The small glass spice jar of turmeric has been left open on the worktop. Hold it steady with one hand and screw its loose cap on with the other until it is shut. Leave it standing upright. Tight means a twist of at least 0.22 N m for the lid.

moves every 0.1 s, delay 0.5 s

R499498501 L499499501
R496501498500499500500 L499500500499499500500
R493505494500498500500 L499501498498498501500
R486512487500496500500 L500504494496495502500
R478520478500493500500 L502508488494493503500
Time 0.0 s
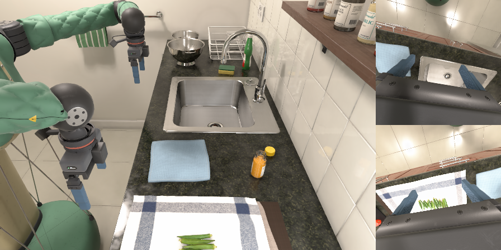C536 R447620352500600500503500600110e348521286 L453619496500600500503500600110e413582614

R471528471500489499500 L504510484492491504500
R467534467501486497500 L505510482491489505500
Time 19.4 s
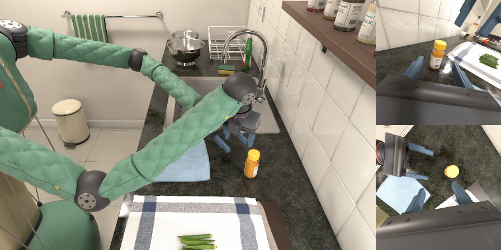C536 R543635410513597522587500450066e431649374 L547655426554517418416500445072e435629568

hold
hold
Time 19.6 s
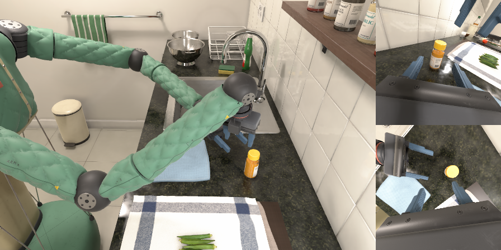C536 R543635410513597522587500450066e431649374 L547655426554517418416500445072e435629568

hold
hold
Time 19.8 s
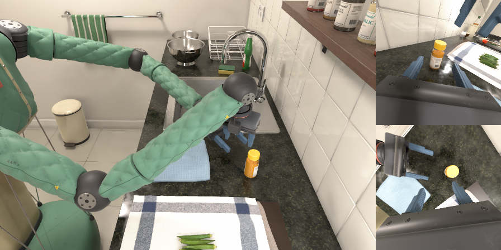C536 R543635410513597522587500450066e431649374 L547655426554517418416500445072e435629568

hold
hold
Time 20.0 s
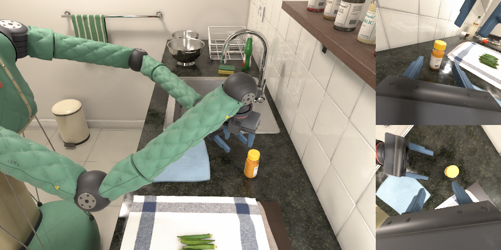C536 R543635410513597522587500450066e431649374 L547655426554517418416500445072e435629568

done
